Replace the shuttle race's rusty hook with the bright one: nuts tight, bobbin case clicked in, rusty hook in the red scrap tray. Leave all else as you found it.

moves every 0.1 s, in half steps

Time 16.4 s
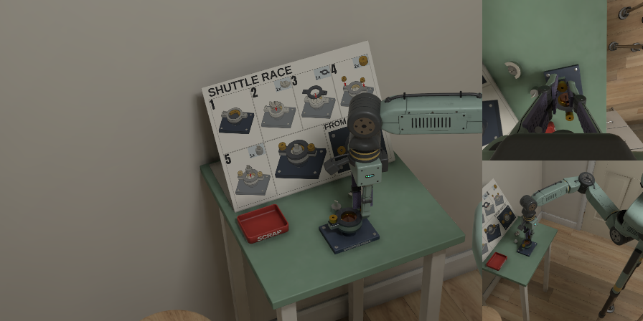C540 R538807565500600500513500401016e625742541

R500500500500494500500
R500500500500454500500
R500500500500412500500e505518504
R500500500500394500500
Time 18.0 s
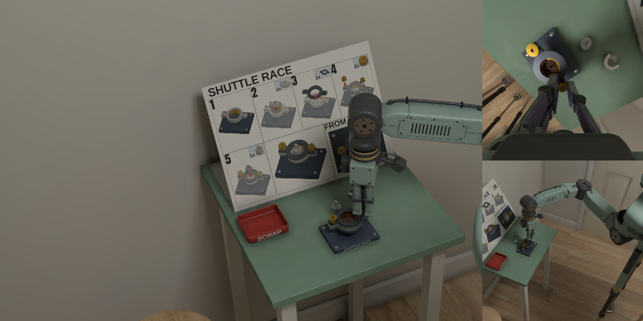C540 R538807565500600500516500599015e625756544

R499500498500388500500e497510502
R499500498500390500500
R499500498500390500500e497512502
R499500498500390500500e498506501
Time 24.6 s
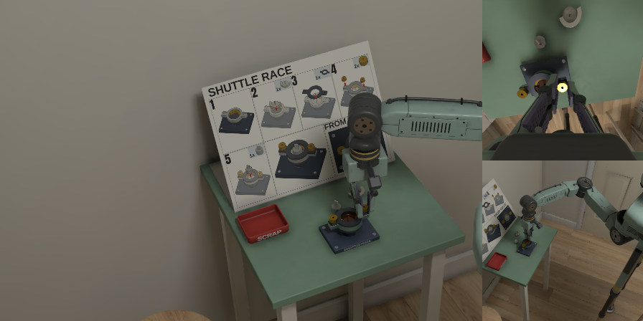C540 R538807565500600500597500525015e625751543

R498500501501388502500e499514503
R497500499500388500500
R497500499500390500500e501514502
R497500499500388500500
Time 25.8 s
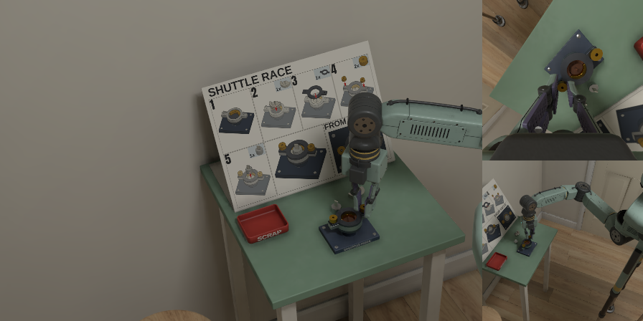C540 R538807565500600500407500536015e625760544

R499502498500388500500
R501502497500390500500e498506501
R501502497500392500500
R501502497500390500500
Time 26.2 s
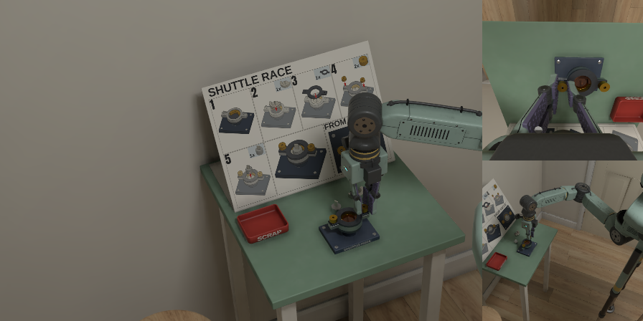C540 R538807565500600500410500456015e625761544

R500502500500394500500e498508501
R500502500500422500500
R500502500500458500510
R500502500500480500508
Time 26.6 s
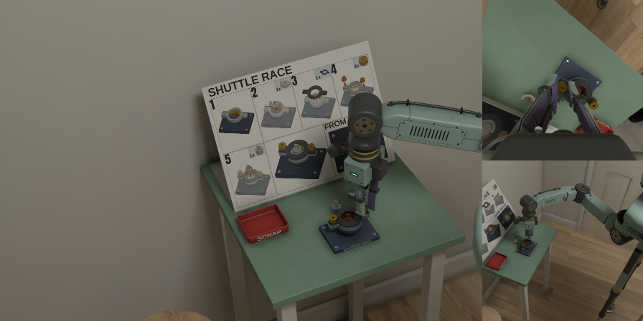C540 R538807565500600500442500418017e624763544

R500502500500490500500
hold
hold
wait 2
R500500500500546500500e502492499
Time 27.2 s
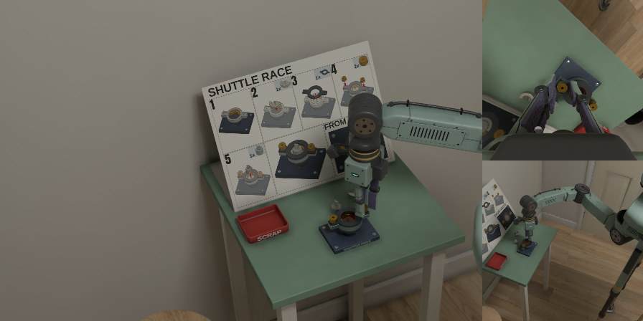C540 R538807565500600500444500417023e624763544

R500500500500594500500
R502498499500612500500e502490499
R500498500500608500500
R500500500500608500500e502492499
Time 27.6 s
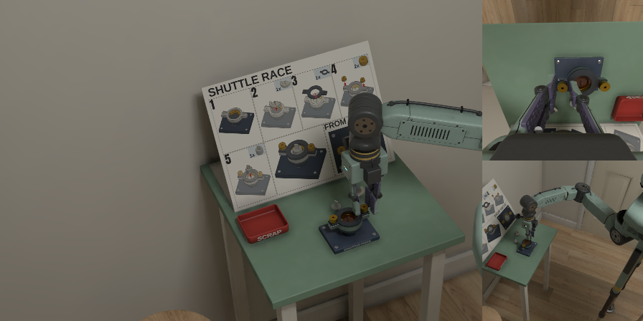C540 R538807565500600500403500477023e625761544

R500502500498612501500
R500500500498610501500e502490499
R500500500500612500500
R500500500500610500500e503486498
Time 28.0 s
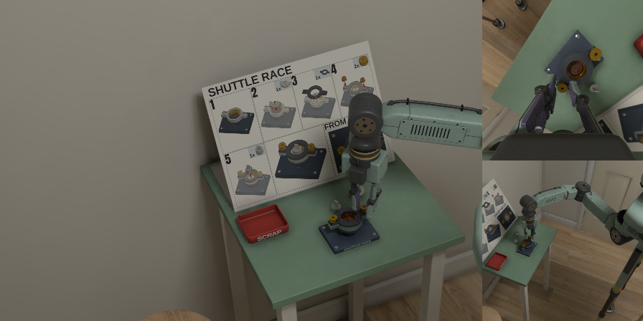C540 R538807565500600500418500557023e625759544

R500500500500612500500
R500498500500612500500
R500500500500610500500e497490499
R500500500500612500500
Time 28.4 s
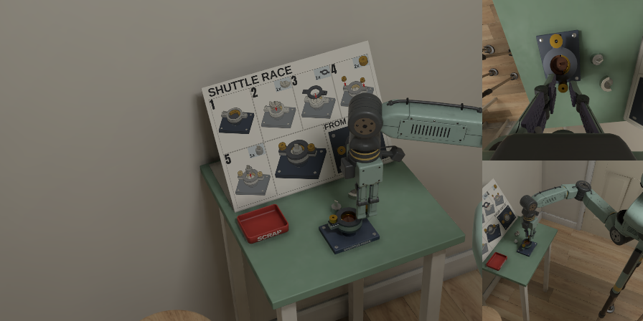C540 R538807565500600500489500599023e625757544

R500500500498608501500e503488498
R500500500498610501500
R501500502500610500500e501482497
R500500500500610500500
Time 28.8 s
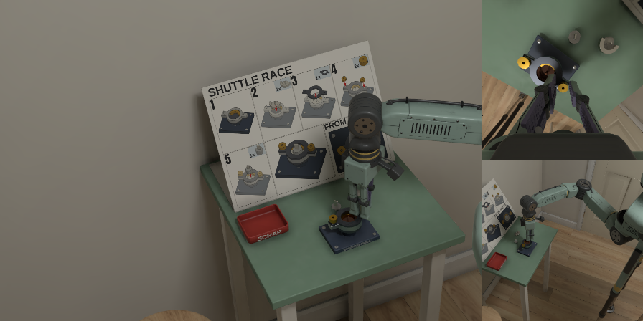C540 R538807565500600500565500576023e625754543

R500500500500612500500
R500500500498612501500e501484497
R500500500498610501500
R502500499500610500500e502484496
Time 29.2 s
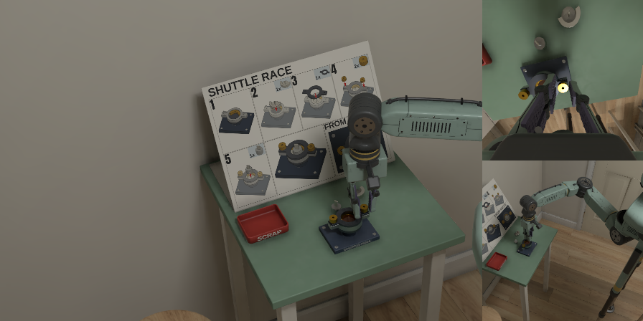C540 R538807565500600500600500502023e626751543

R500500500500610500500
R500498500500610500500e500480496
R500500500500612500500
R500500500500608500500e500478496
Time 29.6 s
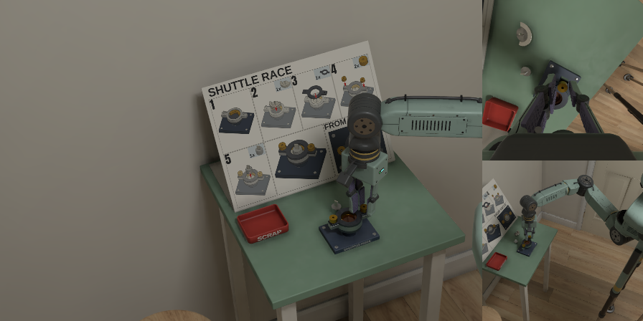C540 R538807565500600501568500426023e625747542

R500500500498604501500
R500500500498578501500e500482496
R500500500500544500484
R500500500500520500500
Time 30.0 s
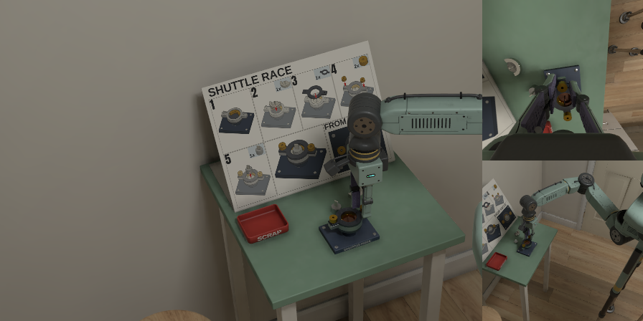C540 R538807565500600500517500401022e625744541

R500500500500508500500
hold
R500500500500500500500
hold
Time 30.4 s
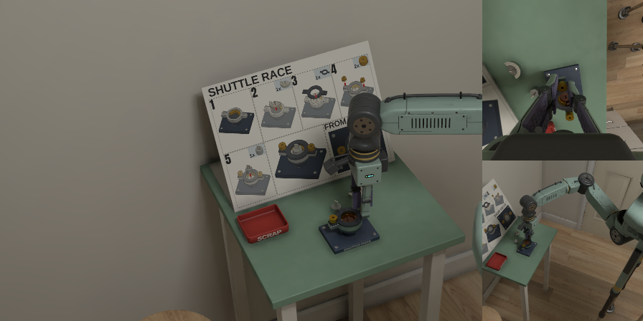C540 R538807565500600500513500401015e625743541

hold
R500500500500454500500
R500500500500408500500e500518504
R500500500500390500500
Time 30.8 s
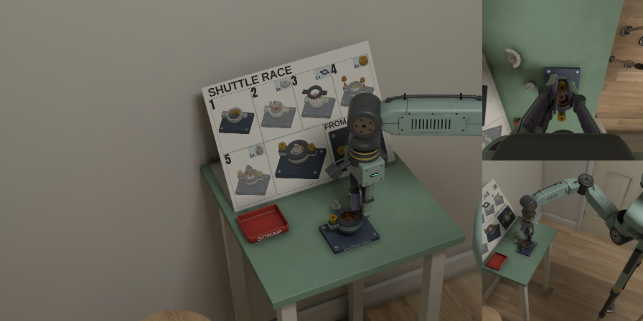C540 R538807565500600500545500411015e625746542

R500500500500390500500e500520504
R500500500501388502500
R500500500501388502500e502516503
R498500501500390500500
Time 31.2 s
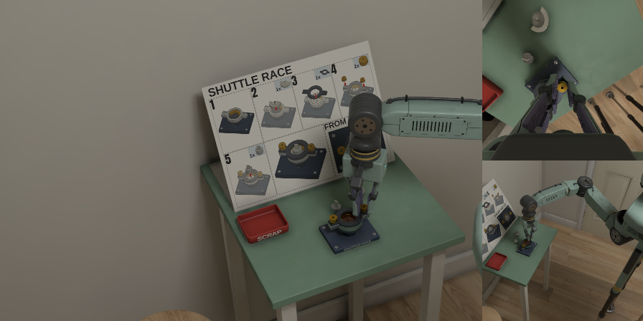C540 R538807565500600500597500474015e626750543

R498500501500390500500e499516503
R498500501500388500500
R498500501501388502500e499514503
R498500501501390502500
